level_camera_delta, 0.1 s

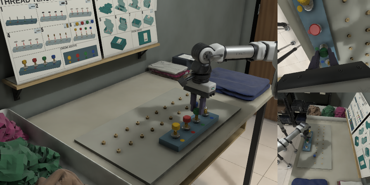R 227 504 982, 0 100 0, -70 0 72, 27. Base. Camera 597, 0 40 92, 100 0 0

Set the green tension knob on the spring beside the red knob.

R500500500500501500515 B500500500
